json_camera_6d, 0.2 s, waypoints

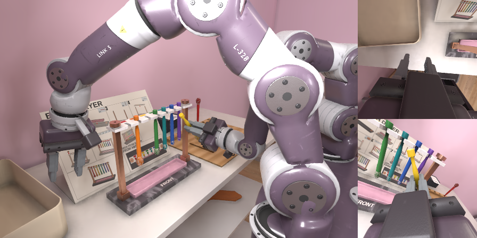R 38 26 787, -75 -23 62, 51 -80 32, 11. L -252 116 508, -25 88 40, 77 -7 64, 42. Base. Camera 486, -1 -94 -35
{"right": {"position": [0.038, 0.026, 0.787], "rotation": [-0.421, -0.549, -0.722, 0.506, -0.803, 0.315], "gripper": 0.011}, "left": {"position": [-0.252, 0.116, 0.508], "rotation": [-0.591, -0.464, 0.660, 0.768, -0.072, 0.637], "gripper": 0.042}, "base": [0.000, 0.000, 0.000]}

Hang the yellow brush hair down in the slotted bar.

{"right": {"position": [-0.022, 0.047, 0.719], "rotation": [-0.182, -0.831, -0.526, 0.642, -0.505, 0.577], "gripper": 0.000}, "left": {"position": [-0.252, 0.116, 0.508], "rotation": [-0.585, -0.464, 0.665, 0.771, -0.066, 0.633], "gripper": 0.042}, "base": [0.000, 0.000, 0.000]}
